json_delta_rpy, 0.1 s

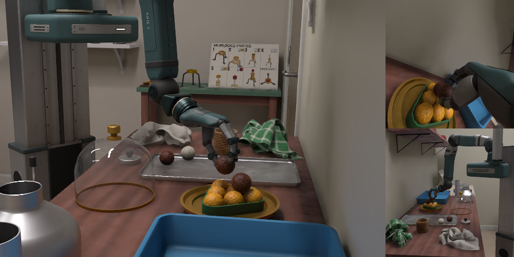R 671 12 119, 44 0 -90, 90 -1 44, 36, tips 15 21 124, 21 71 125, 4 72 125. Camera 1352 -769 419, -69 69 -22, 70 71 1

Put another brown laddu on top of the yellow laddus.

{"arm": {"position": {"x": 0.6, "y": 0.1, "z": -0.4}, "grip": 0.21}}
